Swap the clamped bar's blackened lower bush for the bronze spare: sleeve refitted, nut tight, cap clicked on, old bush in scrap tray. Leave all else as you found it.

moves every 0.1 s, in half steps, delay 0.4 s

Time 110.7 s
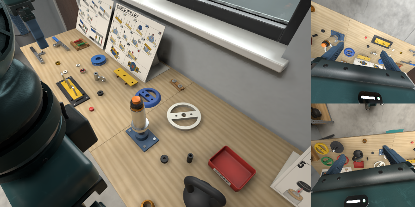C548 R478562267499600500425500566110e472503192 L419559364501600500425500566110e344512363

hold
B502498500
B506493502
B512486503
B518480505
B523474506
B527470507
B529466507
B531465508
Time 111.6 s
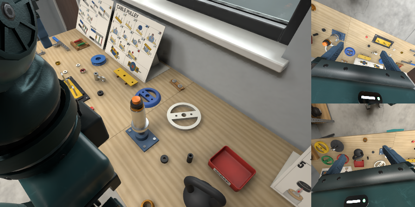C548 R481561268500600500424500566110e476503193 L421559365501600500425501566110e347512363

B531465508
B530466508
B527469507
B523473506
B519479505
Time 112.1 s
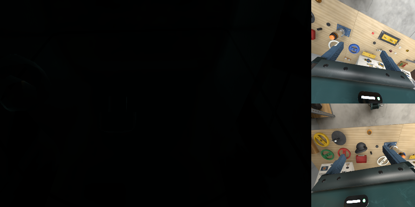C548 R505562271500600500423500563110e498503196 L442559366501600500423500564110e365512363

B513485504
B507492502
hold
hold
hold
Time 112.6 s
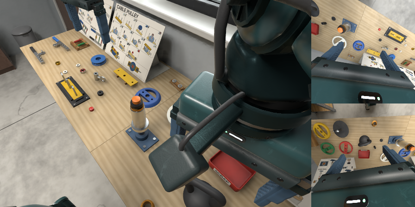C548 R522562274499600500421500562110e520503199 L458559368501600500422500562110e383512363

hold
hold
hold
hold
hold
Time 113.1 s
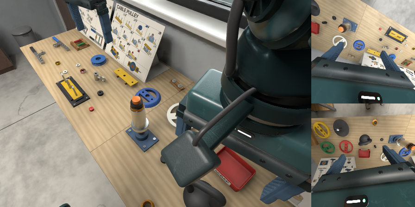C548 R524561275500600500421500561110e522503200 L459559369501600500421500562110e385512363

hold
R500502500503504503500
R499502503507506506500e498504490
R498502505512510508500
R497502508514514509500e494504481
R497504510518518512500e492506475
R496504512522520517500e493510471
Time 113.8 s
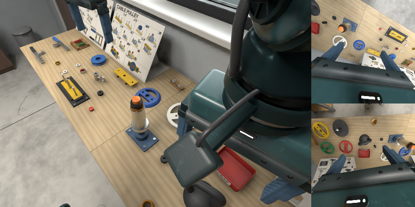C548 R525562275498600501422498563110e523504199 L460559369501600500421500562110e385512363

R495502515525524520500e495518465
R497498520529528523500e494522464
R499496524532532526500e493526462
R501492530535534529500e494532459
R501486534539536532500e495536461
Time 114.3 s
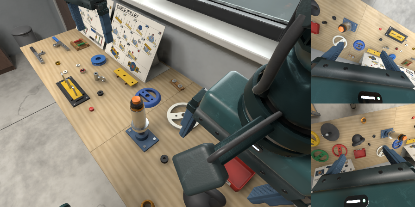C548 R524562277490598515432482571110e521506194 L460559369501600500421500562110e385512363

R504482537541538538500e496542463
R509476539542540541500e497548465
R514472542542542546500e499552470
R518468545543544548500e501554476
R524466544542544552500e503558481
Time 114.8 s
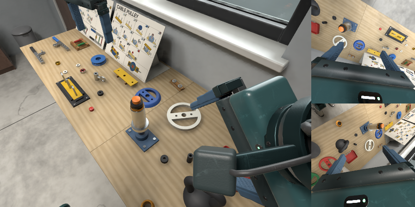C548 R524561284476584548463446576110e520513184 L460559369501600500421500562110e385512363

R529468545541542555500e507558491
R535472544538542558500e510560498
R537476543537542561500e514564503
R537482543533540562500e515560511
R533492545528536564500
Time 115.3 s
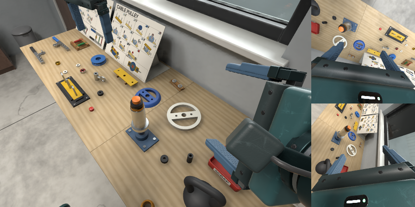C548 R528553296475543587525416548110e520526177 L460559369501600500421500562110e385512363

R531508546521534565500
R527516547517532564500
R519526548512530562500
R511536549506528558500
R502550549499526556500
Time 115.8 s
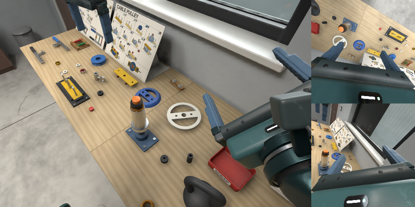C548 R537549308497507600579439507110e524542179 L460559369501600500421500562110e385512363

R494560545493524552500
R488562539488524546500e523508551
R483566533483522539500e521494554
R480564525481522533500e520488555
R481564516479522528500e516486556
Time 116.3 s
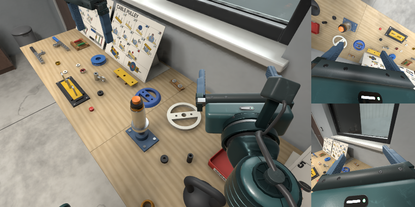C548 R540558320520506598597488481110e530551190 L460559369501600500421500562110e385512363

R482562509477522522500e514482552
R485558500477520518500e511478545
R488554492477520513500e509474544
R494548485478520509500e507470540
R497540482476520505500e506470536 Le498502501
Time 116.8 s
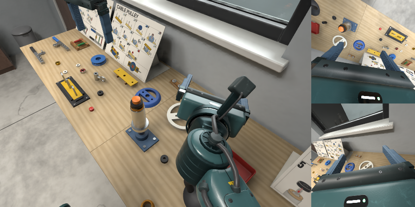C548 R536575327535529589591513460110e535550204 L460559369501600500421500562110e385512363

R500534478479518502500e504472531 Le500500500
R504528477481516501500e501474525
R506522478485514500500e500480522
R507516480487512499500e499478520
R506512483490510497500e498482518
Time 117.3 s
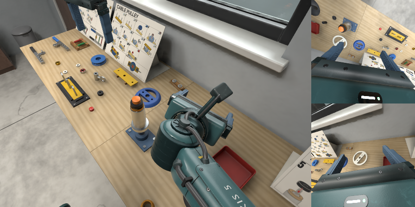C548 R534587323547550573581510442110e537543215 L460559369501600500421500562110e385512363

R504508488492508497500
R501504493
R503502497
hold
hold
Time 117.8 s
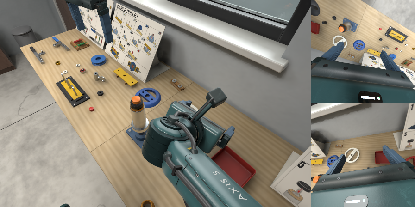C548 R535592318555556561574501432110e537537220 L460559369501600500421500562110e385512363

hold
L507508495500500500497
L514520488500500500487
L530538477
L541554468500500500488
R500500500 L552568462
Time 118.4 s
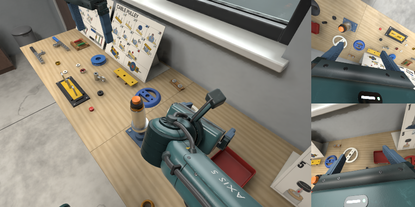C548 R536592317556557560573500432110e537537221 L460559369501600500421500562110e385512363

L558574457500500500486
L559576455
L559576453500500500488
L555570459
L548562464500500500496e553526477
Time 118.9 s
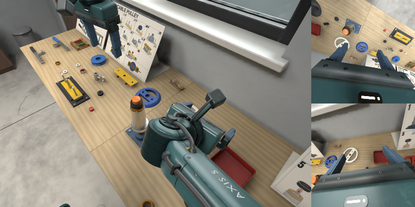C548 R536592317556557560573500432110e537537221 L468570362500600500421500562086e393516363

L536546473
L525530481
L513516490
L507508495
hold
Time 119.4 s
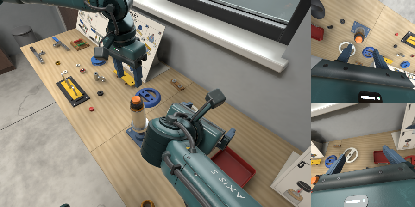C548 R536592317556557560573500432110e537537221 L483588352500600500421500562061e409525358

hold
L500500500
hold
hold
L496510501500500500492
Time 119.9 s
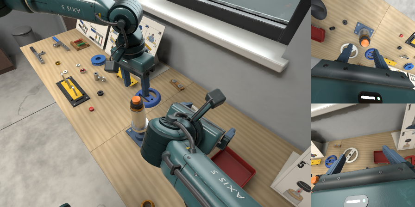C548 R536592317556557560573500432110e537538221 L487593349500600500421500562061e413527356

L494522502500500500486
L493534503
L494538502500500500496
L496538501
L496536501
L498530501
L500524500
L500514500
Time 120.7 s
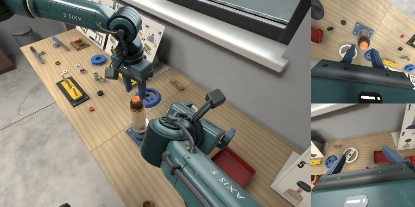C548 R536592317556557560573500432110e537538221 L485599349500600500421500562046e412530357

hold
hold
L500498500500500500472
hold
hold
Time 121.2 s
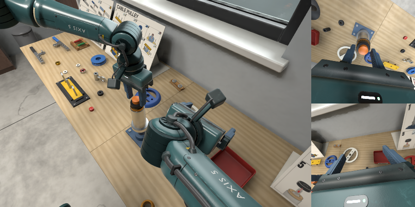C548 R536592317556557560573500432110e537538221 L485606350500600500421500561046e413534358

L500500500
hold
hold
hold
hold
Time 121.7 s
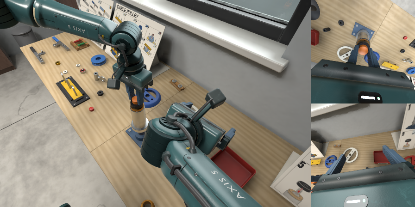C548 R536592317556557560573500432110e537538221 L485606350500600500421500561027e413534358

L500494500
L500488500
L500478500
L498472501
L490476506
L477480513
L452490526
L430502534
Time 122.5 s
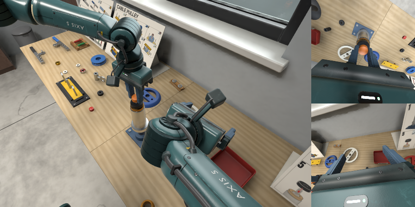C548 R536592317556557560573500432110e537538221 L485603350500600500421500562026e412533358

L416518542e424498537
L415532545e423504533
L418550543e425512528
L425566539
L433578533
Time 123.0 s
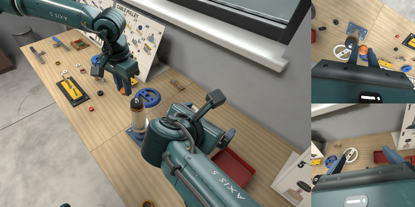C548 R536592317556557560573500432110e537538221 L474601355500600501421500562026e403530363

L439584531
L445588529
L448590527
L450592526
L451592524e479540502
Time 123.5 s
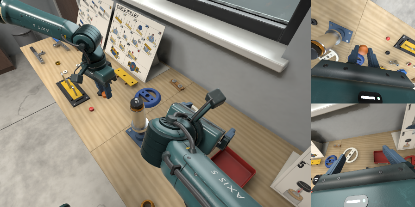C548 R536592317556557560573500432110e537537221 L454616365500600500421500561026e385534369

L461592520e491540499
L470590516
L481582507
L491570504500502500500
L498550501
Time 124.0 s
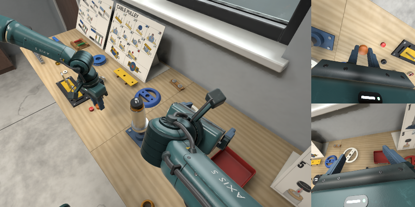C548 R536592317556557560573500432110e537537221 L441640372500600500421500561026e377546371

L500532500
L500522500
L500518500
hold
hold
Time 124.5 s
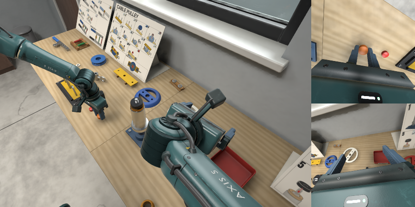C548 R536592317556557560573500432110e537537221 L437658374500600500422500562026e379556370

hold
L500500500
hold
hold
hold
L500500500500500500516
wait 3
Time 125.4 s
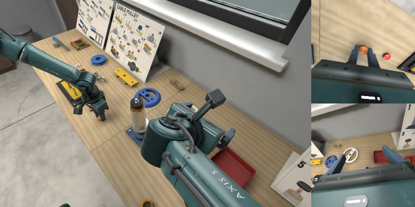C548 R536592317556557560573500432110e537537221 L437661374500600500422500562026e380559369

L500496500
L500486500
L502470499
L506450498500502500500
L511434496500506500503
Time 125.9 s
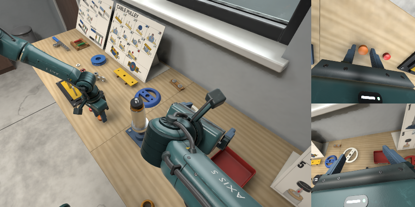C548 R536592317556557560573500432110e537537221 L437661374500600500422500562042e380559369

L523420489500512500500
L536410481500520500500
L545402478498524501500
L549400476498526501505
L550400474500526500500e526450496
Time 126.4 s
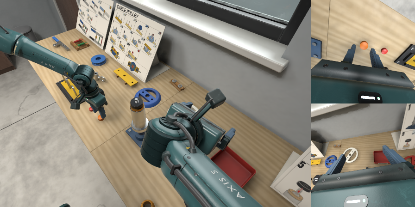C548 R536592317556557560573500432110e537537221 L438651373500600500423500563045e377553370

L552402473500528500503e534450493
L554404472500528500500e537452490
L561408469498528501500
L569416464498530501500
L579430460500530500500
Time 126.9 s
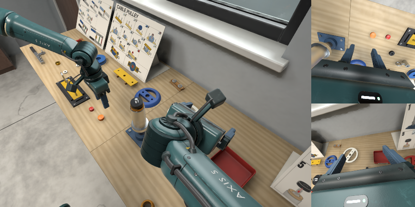C548 R536592317556557560573500432110e537537221 L450626368500600500438500578050e381541370

L587452454500528500500
L591472453500526500503
L582492457500522500500
L560510467500516500500
L536528481500510500500
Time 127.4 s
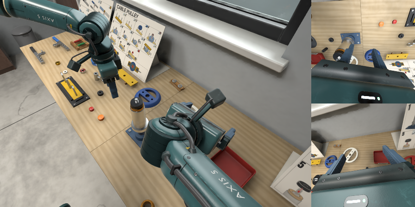C548 R536592317556557560573500432110e537537221 L466603359500600500460500592053e394531366

L516540491
L506542498501502497500
L502536499
L500524500
L500514500e504502499
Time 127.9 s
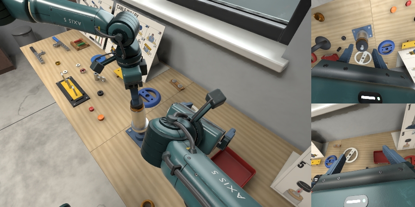C548 R536592317556557560573500432110e537537221 L484601350499600500476500597056e411533358

Le504498499
hold
hold
hold
hold
